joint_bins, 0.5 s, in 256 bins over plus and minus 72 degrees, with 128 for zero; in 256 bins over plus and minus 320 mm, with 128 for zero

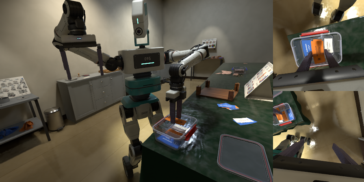R joints -3 119 27 100 -56 105 -157, 347 -413 378, 0 0 -100, 0 -100 0, 128. L joints 97 7 -105 80 100 -77 -85, 476 -10 103, 0 0 -100, -41 91 0, 54. Torso joints 327. Base. Camera 970 -407 464, -89 33 -30, 37 93 -8

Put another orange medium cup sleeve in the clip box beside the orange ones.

128 128 128 128 128 128 128 255 119 126 123 125 121 136 128 100 128 128 128 128
